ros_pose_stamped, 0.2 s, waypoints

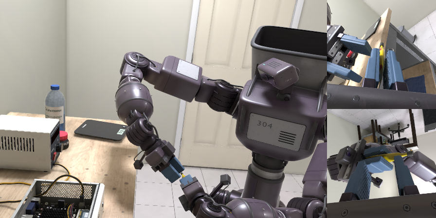R 585 -244 1000, -9 76 -64, -99 -13 -2, 39. L 578 -205 977, -75 -66 0, -33 37 -87, 10. Camera 1403 36 1516, -87 -37 -34, -42 90 10
right_pose: {position: {x: 0.5850, y: -0.2436, z: 0.9996}, orientation: {x: -0.684, y: 0.594, z: 0.315, w: 0.285}}
right_gripper: {position: 0.0393}
left_pose: {position: {x: 0.5781, y: -0.2049, z: 0.9766}, orientation: {x: -0.116, y: -0.698, z: 0.547, w: 0.448}}
left_gripper: {position: 0.0103}

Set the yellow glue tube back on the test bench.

right_pose: {position: {x: 0.5760, y: -0.2432, z: 1.0011}, orientation: {x: -0.820, y: 0.423, z: 0.243, w: 0.299}}
left_pose: {position: {x: 0.5763, y: -0.2060, z: 0.9773}, orientation: {x: -0.121, y: -0.702, z: 0.532, w: 0.458}}
left_gripper: {position: 0.0098}
